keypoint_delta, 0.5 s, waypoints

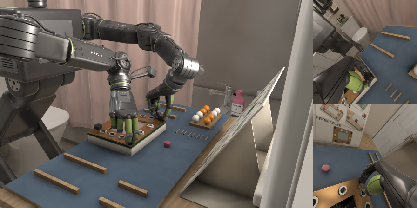R -69 355 689, 0 100 0, 27 0 -96, 18, tips 15 30 124, 24 64 125, 7 63 126, -10 42 57, -22 42 52. L 27 355 852, 0 100 0, 71 0 -70, 18, tips 15 -31 124, 24 -64 126, 6 -63 125, -10 -42 58, -22 -41 52. Base. Camera 423, 1 34 94, 100 -3 0

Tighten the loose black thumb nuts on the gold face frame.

R500496498476499498521499502t500495500i501505500m500505500r500501499l500500499 L500496500520500515480500484t500505500i499494500m500494500r500499500l500501501 B500500500
